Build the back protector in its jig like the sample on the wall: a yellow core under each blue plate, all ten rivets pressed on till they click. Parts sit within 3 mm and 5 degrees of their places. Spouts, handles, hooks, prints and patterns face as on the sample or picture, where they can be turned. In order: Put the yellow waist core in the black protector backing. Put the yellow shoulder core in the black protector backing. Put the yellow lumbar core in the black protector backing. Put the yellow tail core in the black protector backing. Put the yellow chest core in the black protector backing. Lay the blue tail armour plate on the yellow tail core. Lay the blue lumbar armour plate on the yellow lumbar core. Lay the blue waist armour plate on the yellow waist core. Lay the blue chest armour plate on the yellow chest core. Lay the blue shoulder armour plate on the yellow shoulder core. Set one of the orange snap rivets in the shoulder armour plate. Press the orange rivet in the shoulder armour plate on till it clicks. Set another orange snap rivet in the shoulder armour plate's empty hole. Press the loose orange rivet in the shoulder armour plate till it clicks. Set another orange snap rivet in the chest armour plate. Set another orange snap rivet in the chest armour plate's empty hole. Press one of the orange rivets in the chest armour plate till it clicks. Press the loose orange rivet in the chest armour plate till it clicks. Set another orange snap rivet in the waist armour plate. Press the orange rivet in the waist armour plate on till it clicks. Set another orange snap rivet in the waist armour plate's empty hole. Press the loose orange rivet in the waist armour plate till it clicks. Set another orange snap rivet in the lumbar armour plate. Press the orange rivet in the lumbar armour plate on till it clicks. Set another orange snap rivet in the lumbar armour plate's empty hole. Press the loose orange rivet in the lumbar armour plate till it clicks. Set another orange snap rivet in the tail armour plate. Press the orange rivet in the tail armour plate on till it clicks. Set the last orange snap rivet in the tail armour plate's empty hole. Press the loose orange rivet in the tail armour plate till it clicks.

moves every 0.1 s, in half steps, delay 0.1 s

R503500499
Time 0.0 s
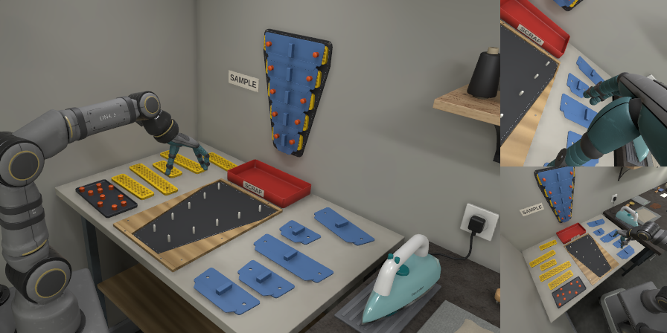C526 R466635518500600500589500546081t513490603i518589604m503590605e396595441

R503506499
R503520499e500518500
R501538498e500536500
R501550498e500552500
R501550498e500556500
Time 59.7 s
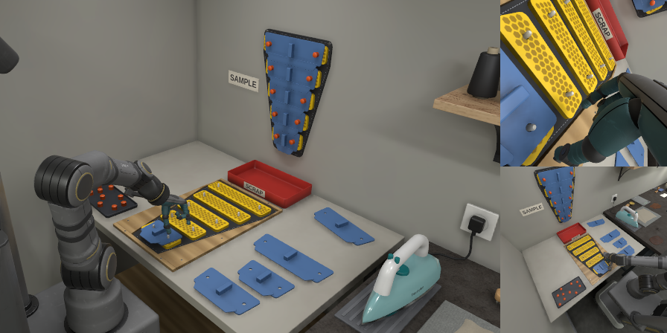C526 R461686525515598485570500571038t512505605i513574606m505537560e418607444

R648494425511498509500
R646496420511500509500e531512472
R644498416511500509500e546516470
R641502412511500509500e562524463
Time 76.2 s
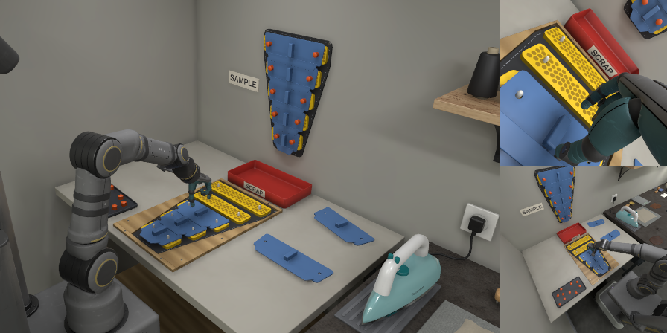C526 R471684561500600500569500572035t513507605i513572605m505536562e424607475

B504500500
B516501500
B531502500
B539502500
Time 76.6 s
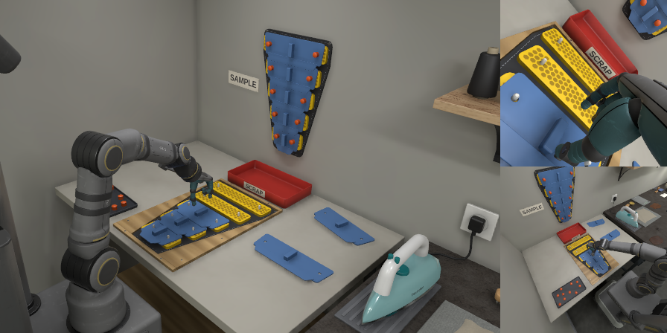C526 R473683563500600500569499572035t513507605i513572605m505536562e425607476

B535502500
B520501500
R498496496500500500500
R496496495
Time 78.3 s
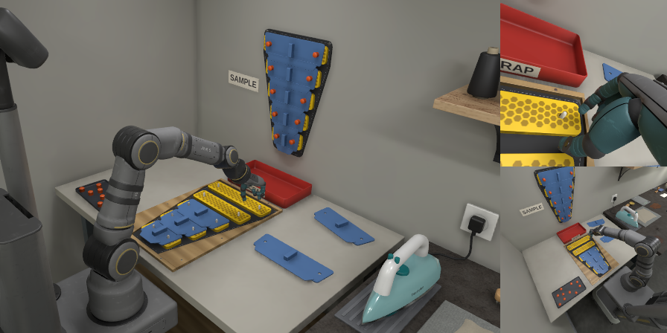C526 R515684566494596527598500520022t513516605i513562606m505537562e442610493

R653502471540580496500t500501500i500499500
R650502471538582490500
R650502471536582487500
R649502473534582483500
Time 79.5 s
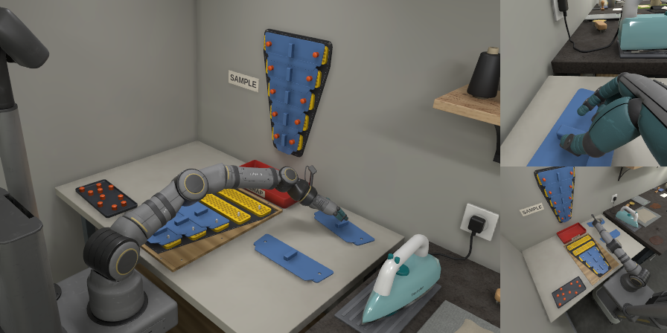C526 R581691555563566541554500416018t513518605i513560605m505536562e467652520

hold
hold
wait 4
R500516500t500506500i500495500
R499530502
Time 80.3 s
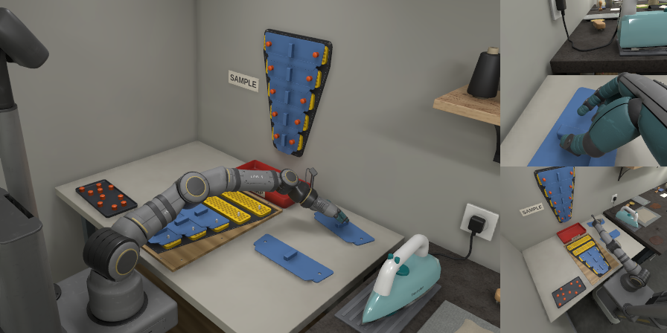C526 R582692555564566541554500416018t513518605i513560606m505536562e468653520

R499534502t500506500i500494500
R500522500t500505500i500494500
Rt499505500i500494500
R501504498t499505500i500494500
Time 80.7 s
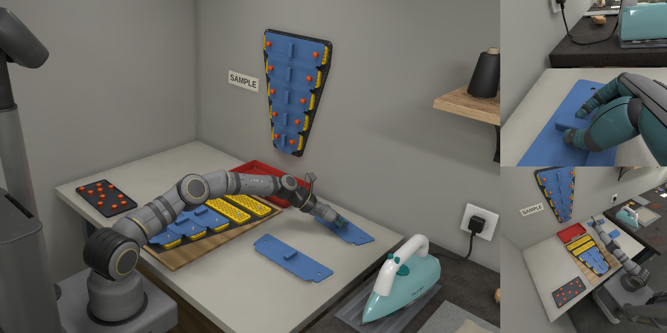C526 R581697555564566541554500416007t513525605i513553606m505536562e468655521

Rt500502500
R500500500t501505498i501494498
R500498500t501509497i502491497m500500498
R500492500t501511496i502490496m500500497
R498472499t500512497
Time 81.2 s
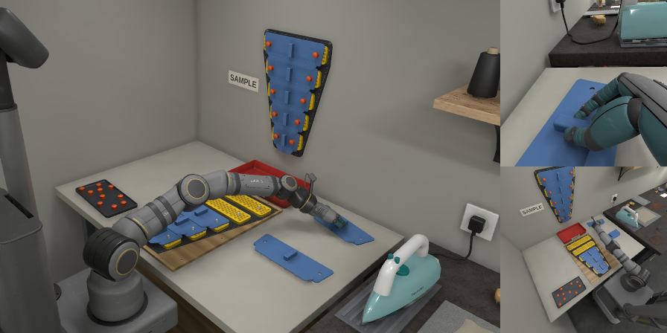C526 R581697555564566541554500416004t513526605i513550606m505536561e468655521

R493448500i501490497m500500497
R464424506498498499500t501510497m500500497
R426412514498496499500
R384424522500492500500i502489496m500500497
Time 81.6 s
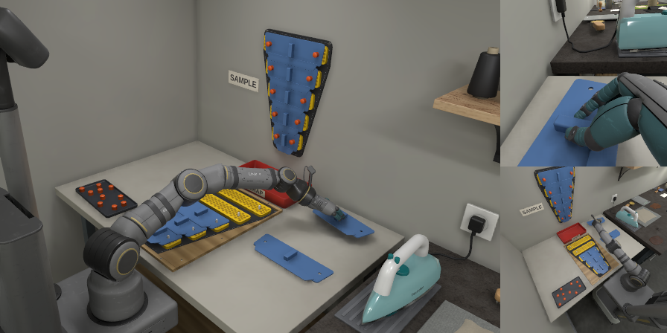C526 R579689556563566541554500416004t512527605i513551606m505536558e466651521

R354448526500492500500
R338474529500490500500
R331490529500490500500m500500498
R329498528500488500500e362444485
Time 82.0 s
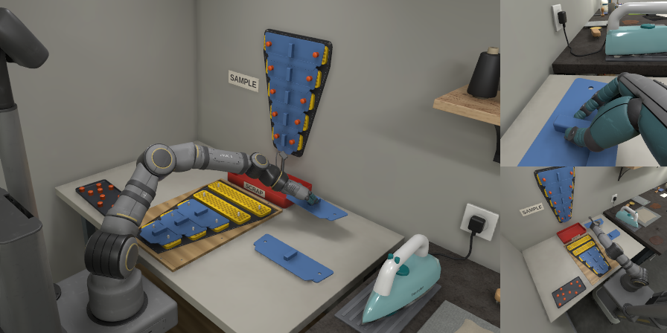C526 R555680561562565544559499419004t513527605i513550605m505536555e445635524

R328500530499488502500
R330500531499488502500i501490497m500501499
R330500531499490502500
R330500531500490500500
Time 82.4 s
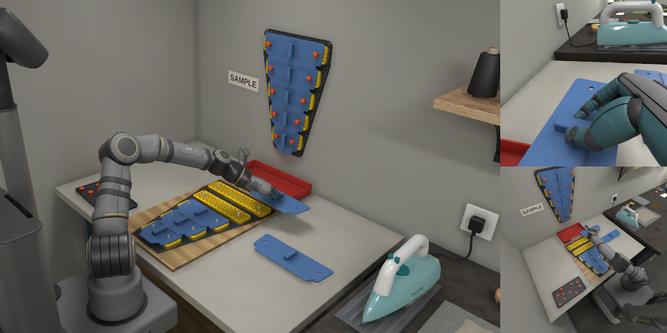C526 R527680566558566548564499423005t513527604i513550606m505537553e423627521

R330502531500490500500
R332508532500490500500
R343518529500490500500
R374532523500492500500e425522474
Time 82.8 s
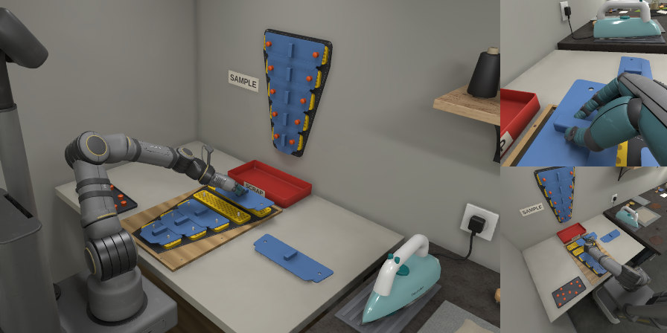C526 R499681571555565552569500427005t513527604i513551606m505537553e405624513

R414544516500494500500e434538493
R455536508e456536504
Re478522505
R497506501
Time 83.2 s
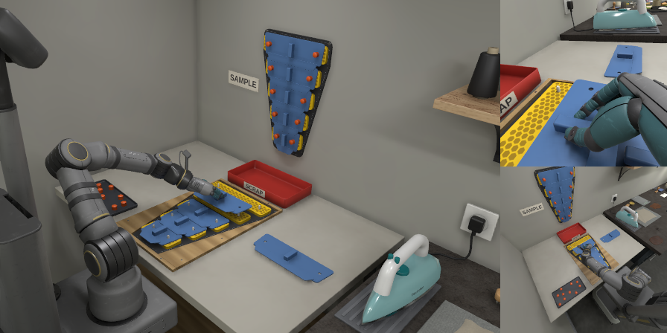C526 R484687574554565553571499430005t513527604i513551606m505537553e394628510

hold
hold
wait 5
R503504499500502500500
R502512501500506500500
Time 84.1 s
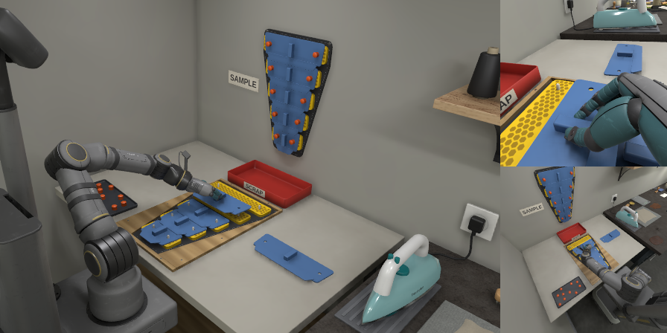C526 R484687574553565553571499430005t513527604i513551606m505537553e393629511

R500518500
R500522500e492520514
R501524498e488522512
R504524498e487524511
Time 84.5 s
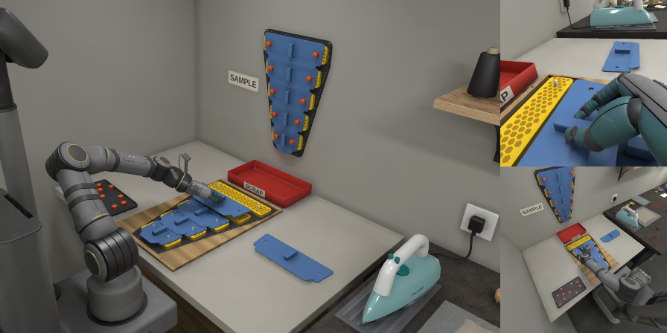C526 R484690574555565552569499428005t513527604i513551606m505537553e392631512

R503518499e490518508
hold
hold
R501500498
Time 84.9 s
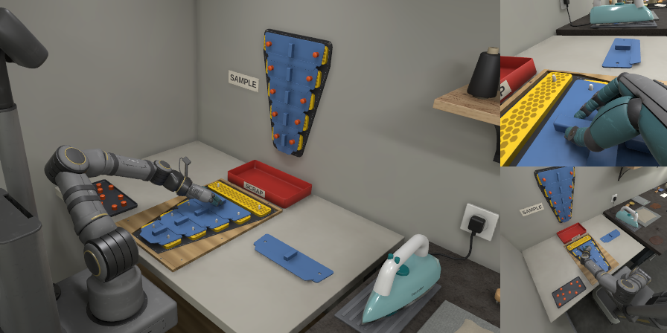C526 R484693574555565552569499428005t513527604i513551606m505537553e391635514

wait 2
Rt501505499i501495499
R503498499t499500500i500499500
Rt500499500i500501500
Rt500498500i500501500
R503496499t500498500i500502500
R504490498499498502500t500497500i499503500
R512474488494492506500t500492500i500509499m500500502
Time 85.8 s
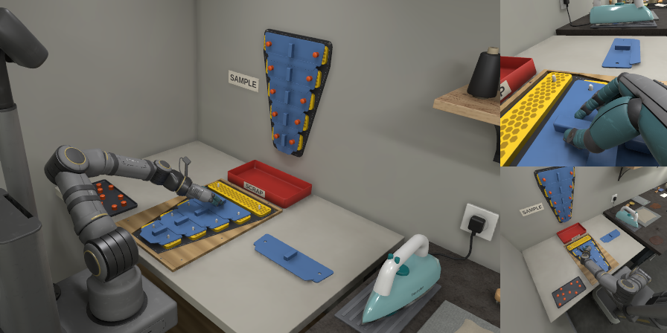C526 R484693574555565552569499428009t513524605i513553606m505537553e391635514

R526460476489482510500t500487500i500513499m500499506
R553462450477464519500t500484500i500516500m500500504
R574476428466446526500t500487500i500513500m500500505
R588490413456434530500m500500504
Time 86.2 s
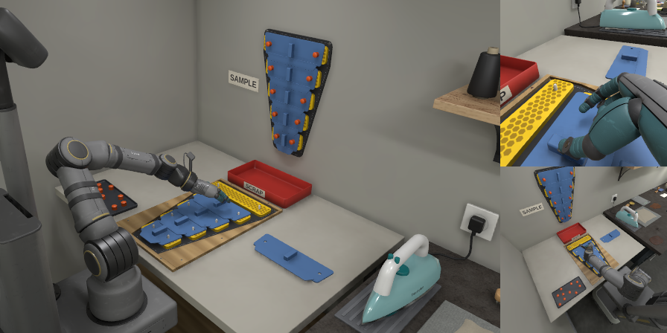C526 R488687570544573553578499437030t513510605i513568606m505537558e394627510

R592498408451430527500
R591500410447430522500m500500502
R591498410446430516500
R590494412444428511500
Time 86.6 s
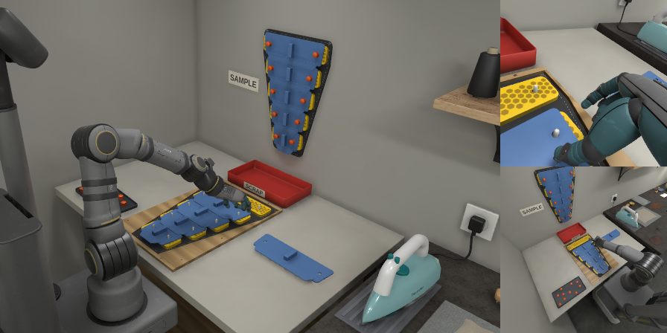C526 R502688554512591540596500472038t513505605i513573605m505537562e417610496

R590492412444428504500
R589494414444428497500
R588496413444428492500
R586498412444428488500
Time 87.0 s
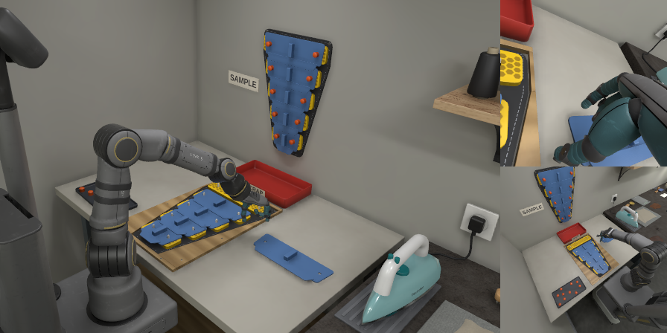C526 R516687539499599511599499512038t512505605i513573605m505537562e432607488

R584500411446428481500
R582504410447428475500
R579508412450430470500
R567518424460442474500
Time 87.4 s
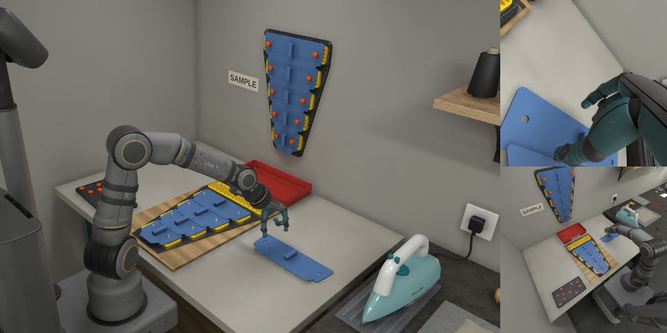C526 R530687524511598483586500551038t512505605i513573605m505537562e438608488

R549528441469456477500
R529526464482474487500
R515516483491486492500
R506504494
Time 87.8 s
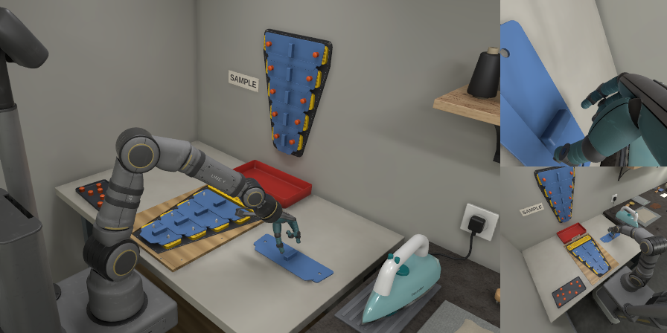C526 R538691514528592471571501570038t512505605i513573605m505537562e443608486

hold
hold
hold
R500518500t500504500i500496500
R501532498
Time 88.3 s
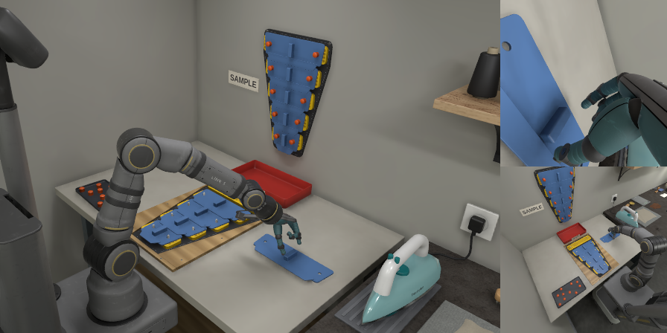C526 R539691514529591471570500571038t513505605i513573605m505537562e444609485

R501536498i500495500
R501526498t500503500i500495500
R500512500t500503500i500495500
Rt500503500i500495500
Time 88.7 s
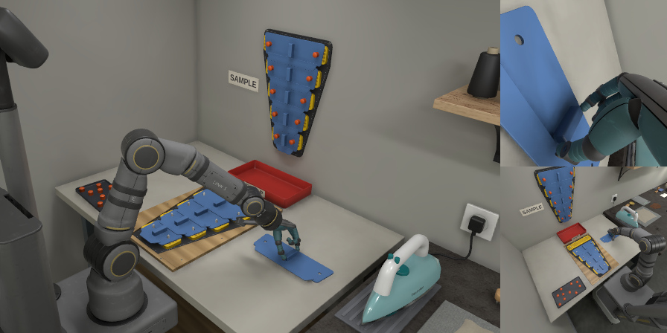C526 R539696514529591471570501571031t513509605i513567605m505537562e446609486

Rt500499500i500499500
Rt500503500i500496500
R500496500t501508499i501493499m500500498
R500492500t501510499i501491499m500500497
R499474502t501511499i501490499
R497456510t500511499i501489498m500500497
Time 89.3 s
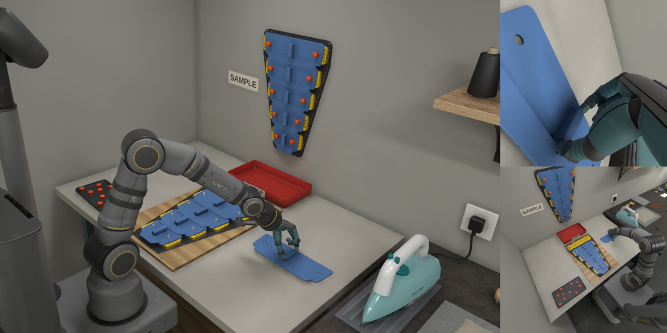C526 R538696514529591471570501571028t513510605i513565605m505537560e446609486

R481442540
R461442577i501490498m500500497
R441456614
R431476634
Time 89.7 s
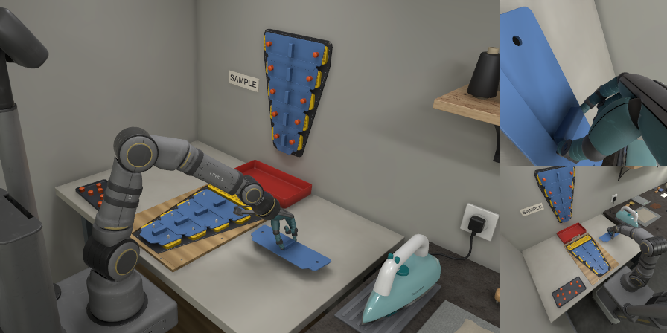C526 R536688519529591471570500571028t513510605i513564605m506537557e441608487

R425490644m500500498
R422496649
R419498650
R419500650m500501498e462530575
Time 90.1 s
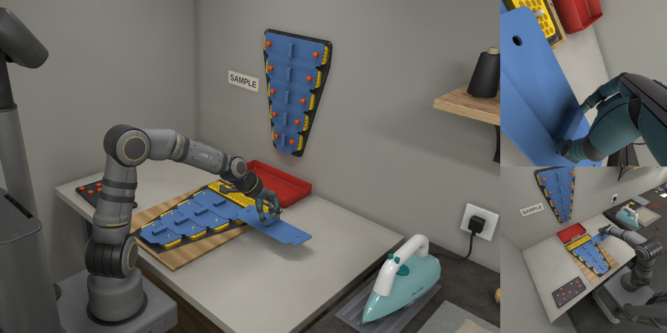C526 R524685541529591471570501571028t513510605i513564605m506537555e435609494

R422500649
R423500647
R422500645
R427502638
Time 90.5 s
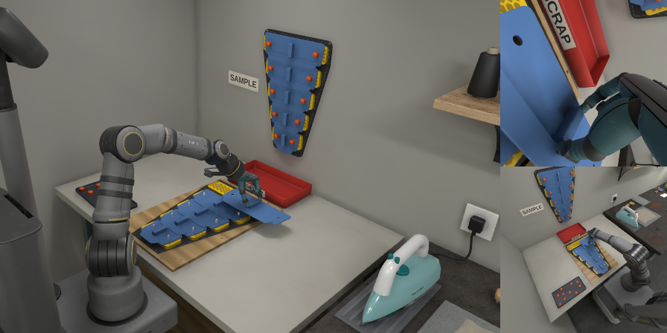C526 R511685566529591471570501571028t513510605i513564605m506538553e429615507

R436506618
R454508589
R474508552
R488504523
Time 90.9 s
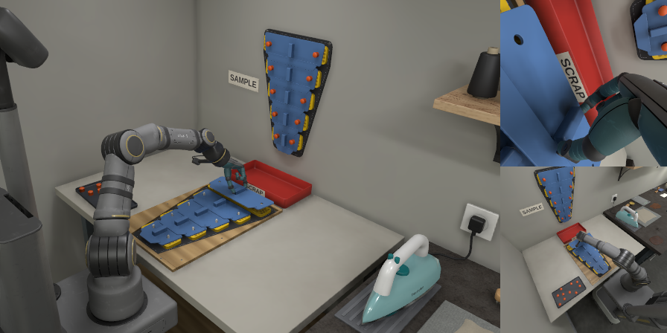C526 R500686587529591471570501571028t513510605i513564605m506538553e427623518

hold
hold
hold
R505504499502500501500
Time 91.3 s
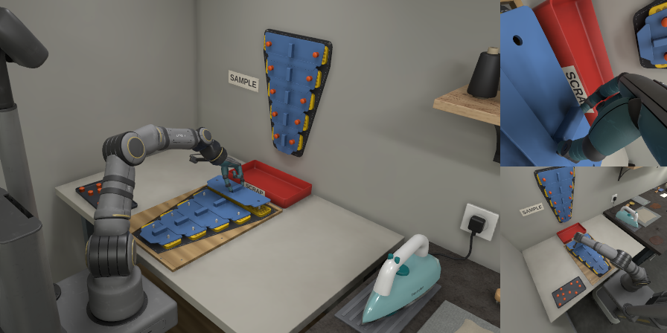C526 R498687590529591471570501571028t513510605i513564605m506538553e427625519

R508512498
R508520498
R505522499
R503524499
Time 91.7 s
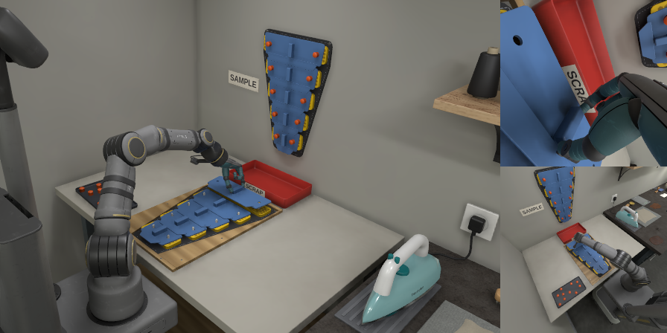C526 R499688590529591471570500571028t513510605i513564605m506538553e427625520

R501522498
R501516498
hold
hold
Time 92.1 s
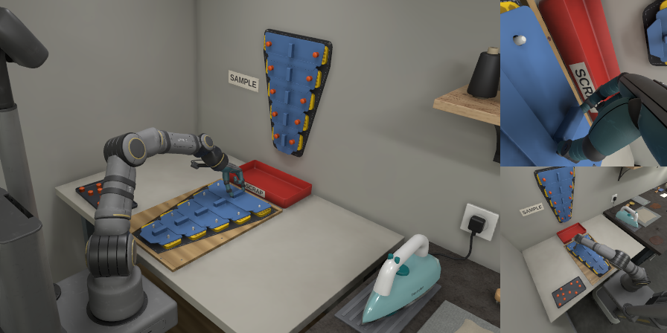C526 R499692590528592471570500571028t513510605i513564605m506538553e427626521

hold
Rt501508499i501493499
Rt500503500i500498500
Rt500499500i500501500
Rt500499500i500501500
R501494498t500498500i500501500
R501490498t500497500i500502500
R501476498t500496500i500504500
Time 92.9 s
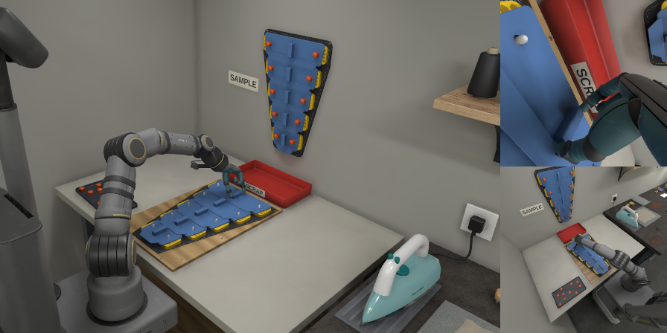C526 R499692590528592472570500571031t513509605i513566605m506538553e427626521

R501464498t500497500i500505500m500500501
R501456498t500499500m500499504
R501458498t500501500m500500505
R503470499m500500505
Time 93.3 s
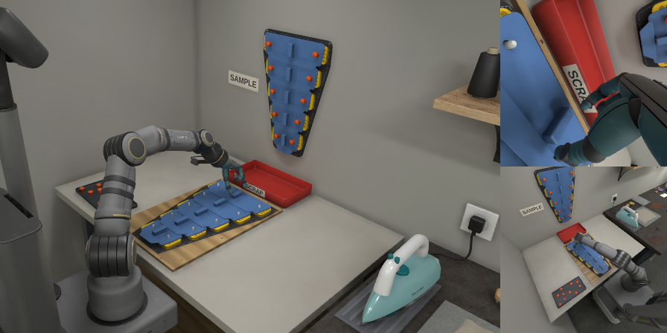C526 R499687590528592472570500571036t513505605i513571605m506538554e427625519

Rm500500505
Rm500499504
Rm500499503
hold
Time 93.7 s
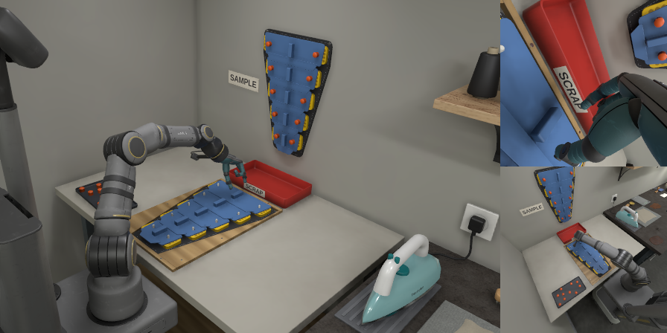C526 R499684590528592472570500571035t513506605i513571605m506537561e427624519

hold
Ri500501500m500500501
Rt500496500i501506500m499501510
Rt500490500i503512500m498512529
Rt500485499i504514499m498531539
Rt500487499i504512499m499549532
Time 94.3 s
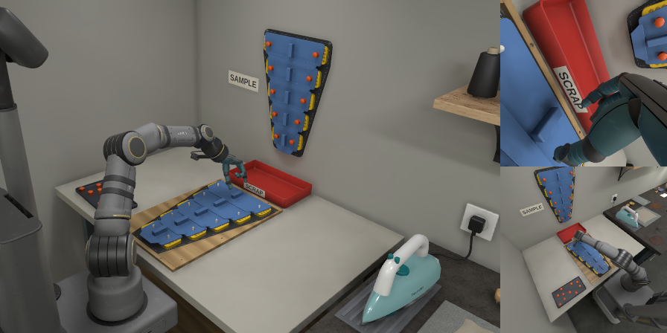C526 R499684590529592472570500571042t513503605i514578606m505537574e427624519

Rm500537516
Rt500497499m500524502
Rm500511499
hold
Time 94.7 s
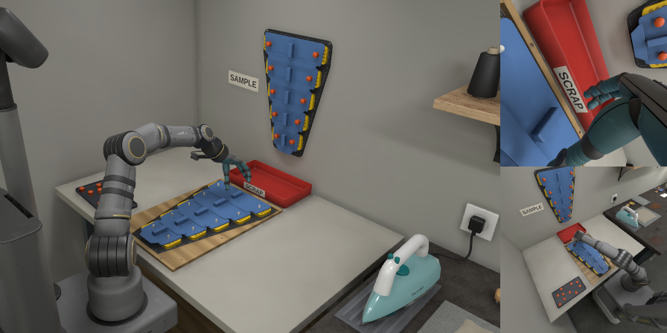C526 R499684590529592472570500571081t513490603i518589604m503583606e427624519

hold
hold
hold
R467498492502500504500t500507501i500494501m500498499
R433498483506500506500t500513501i500488501m500492499
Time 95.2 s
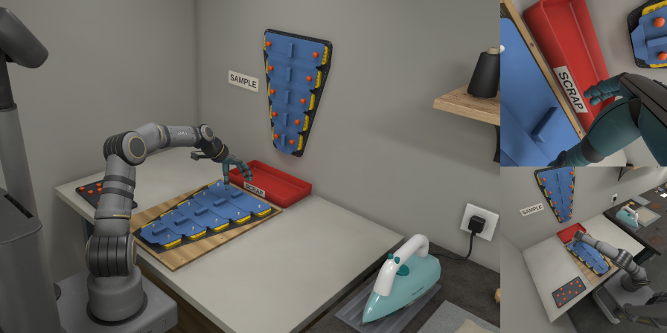C526 R499684590528592472570500571081t513490603i518589604m503589606e427624519

R392498475508500510500t500516501i500485501m500488500
R370498468512500512500t500513500i500487500m500487500
R355498466512500512500t500513500i500488500m500487500
R348498465512500514500t500512500i500488500m500488500
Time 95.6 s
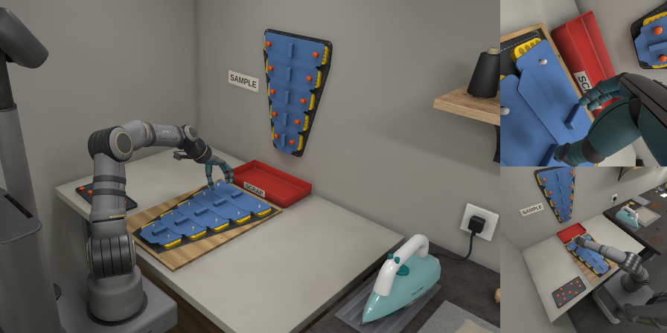C526 R482684587524594477570500571055t513507604i518572605m503576605e421618512

R347498464512500514500t500507500i500495500m500488500e461464421
R349498463512500514500t500505500i500495500m500495500e475468422
R349500463512502514500t500502500m500495500
R349500463512502514500t500502500i500497500m500501500
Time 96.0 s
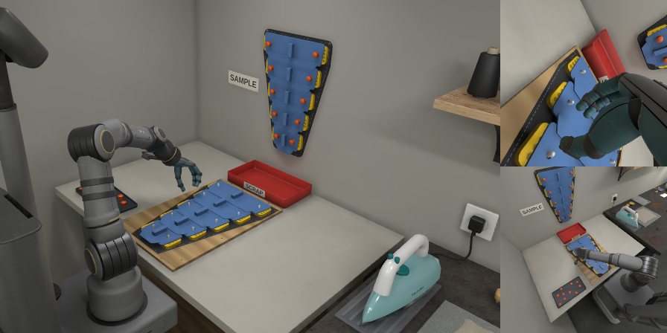C526 R456684581517597484570499572035t513516604i518563605m503564605e414611498

R348500465512500514500t500501500i500499500m500498500
R347500464512500514500t500502500i500498500m500499500
R349500463511500513500t500506499i500495499m500497500
R349502463512500514500t500499500i500501500m500499500
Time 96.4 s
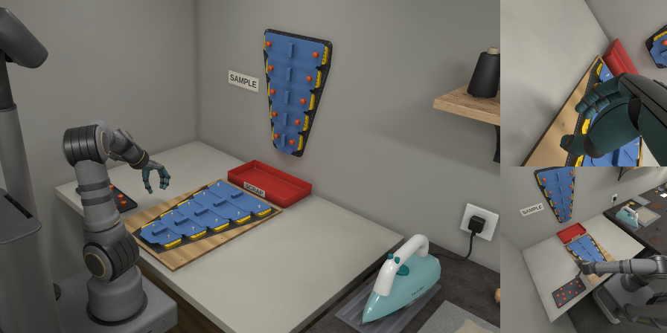C526 R430684576509599492570499571031t513518604i518561605m504563605e414608487

R355512466511500513500t500498500i500502500
R365524468511500513500
R396540475508500510500
R433548483505500508500
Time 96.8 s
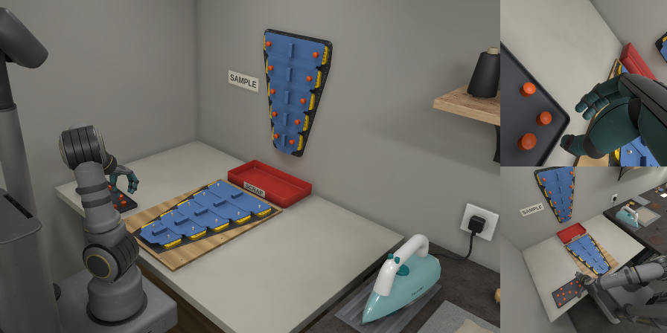C526 R406686571502600498570500571032t513517604i518561605m504562605e414607484

R467538492502500504500
R489522496
hold
R503500499
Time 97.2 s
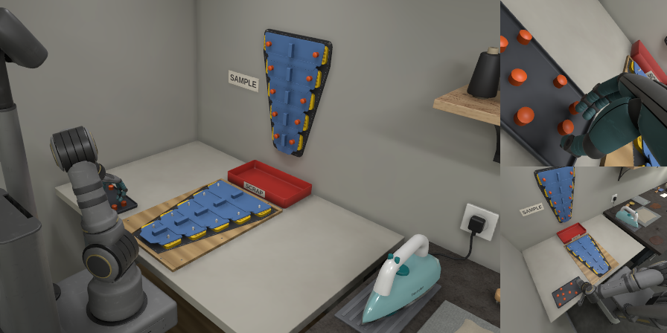C526 R399692569500600500570500571032t513517604i518562605m504562605e409608484

hold
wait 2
R504516500t500502500i500498500m500498500
R505532499t500505500i500496500m500495500
R505536499i500496500
